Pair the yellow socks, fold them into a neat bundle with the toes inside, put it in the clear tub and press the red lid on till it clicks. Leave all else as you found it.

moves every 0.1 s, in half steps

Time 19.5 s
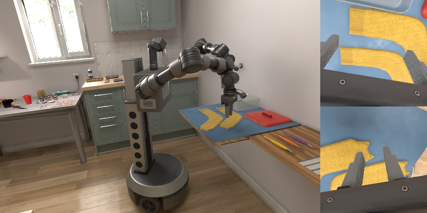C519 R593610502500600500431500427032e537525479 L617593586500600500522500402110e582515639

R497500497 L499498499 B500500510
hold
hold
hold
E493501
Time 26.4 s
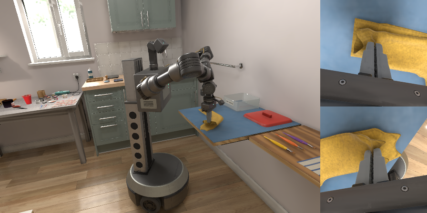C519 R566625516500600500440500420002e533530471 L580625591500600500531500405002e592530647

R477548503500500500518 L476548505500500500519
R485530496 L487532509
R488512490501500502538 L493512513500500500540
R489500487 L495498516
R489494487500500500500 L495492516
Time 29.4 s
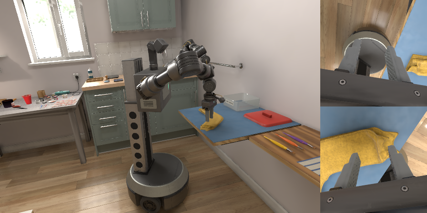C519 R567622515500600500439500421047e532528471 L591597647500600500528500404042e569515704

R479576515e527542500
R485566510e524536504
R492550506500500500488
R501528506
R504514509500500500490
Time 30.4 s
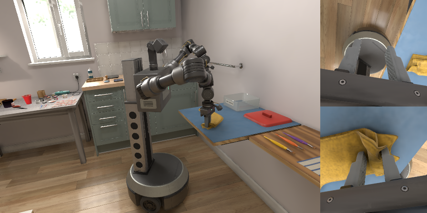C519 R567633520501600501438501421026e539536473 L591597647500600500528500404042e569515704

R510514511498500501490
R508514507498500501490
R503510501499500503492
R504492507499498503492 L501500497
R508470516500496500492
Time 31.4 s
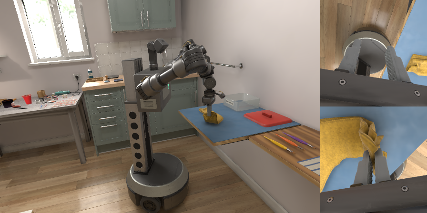C519 R572618530500600500453500412006e540526482 L591597647500600500528500404042e569515704

R504488507500494500500
hold
L500500500
hold
hold
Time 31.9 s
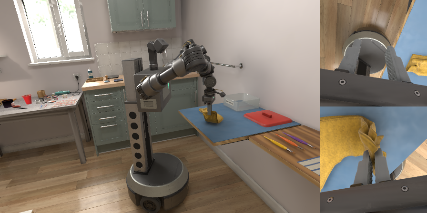C519 R572617531500600500453500411006e540524483 L591597647500600500528500404042e569515704

hold
R511490526500486500500
R524480553500470500500
R535478579498460501500
R538486588498456501500
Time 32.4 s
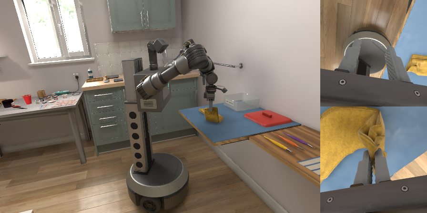C519 R577614542500600499473499404006e544522491 L591597647500600500528500404042e569515704

R538510588500452500495
R536532580502452499500e542516580
R530550563502458499500
R522556547500466500500
R513558534500476500500
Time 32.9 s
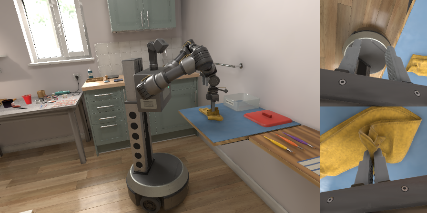C519 R584623558499600499507499400004e555527510 L591597647500600500528500404042e569515704

R510552524502484499516
R506530513
R502506504499498498531
R500494500
R498488501500500500500
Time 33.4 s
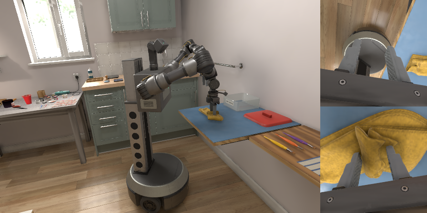C519 R586629562500600499514499401042e558531514 L591597647500600500528500404042e569515704

R500464504
R499440516
R496436549500492500500
R494450581500484500500
R494470604500482500500e500478589
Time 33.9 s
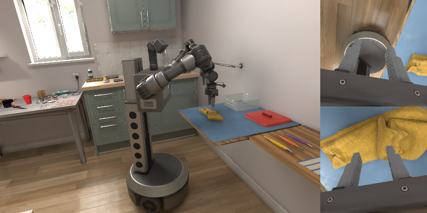C519 R585616573500600500521500402042e556524521 L591597647500600500528500404042e569515704

R494484608500482500500
R493490602500484500500
R494492586500486500500
R496494551
R498498519502496499500
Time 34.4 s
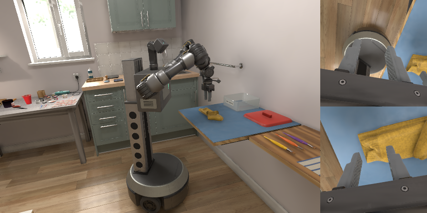C519 R584614594500600499531499405042e555523542 L591597647500600500528500404042e569515704

hold
hold
hold
R487532496
R475564490
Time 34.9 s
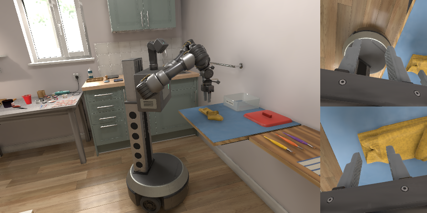C519 R582618593500600500532500405042e556524541 L591597647500600500528500404042e569515704

R471580488501498502500
R477574489
R483564493
R490550498499500498489
R498528496
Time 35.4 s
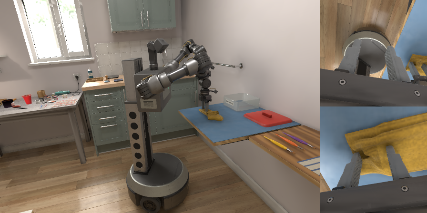C519 R578633592500600500533500406038e561535539 L591597647500600500528500404042e569515704

R500514491500500500490
R504514487499500503490
R505514484499500503490
R506514481498500501490
R505514484500500500490
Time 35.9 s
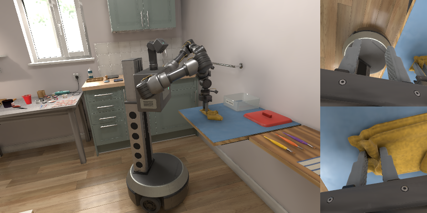C519 R578633590500600501533501406022e562535537 L591597647500600500528500404042e569515704

R504514482498500501490
R504514482498500501490
R504514485498500501490
R504510489498500501494
R504484480498502501493e491480491
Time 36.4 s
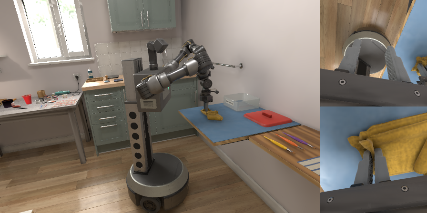C519 R579633587500600500533500406004e562534535 L591597647500600500528500404042e569515704

R507454470498504501500
R508432458500510500500
R505432457500512500500
R504456469
hold
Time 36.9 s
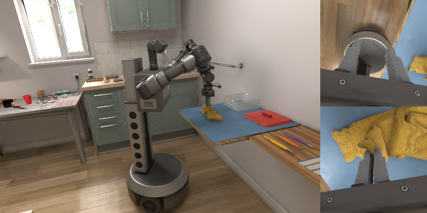C519 R581620578500600500527500404004e557525527 L591597647500600500528500404042e569515704

hold
hold
hold
hold
R504488476500508500500
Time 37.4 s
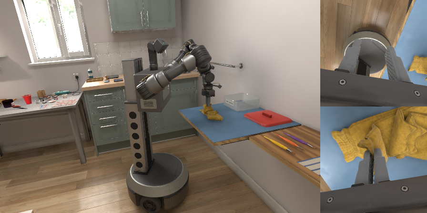C519 R581620578500600500527500404004e557525527 L591597647500600500528500404042e569515704

R510478448500514500500
R513480424500518500500
R513494415500518500500
R514516417500520500500
R512536431500518500500
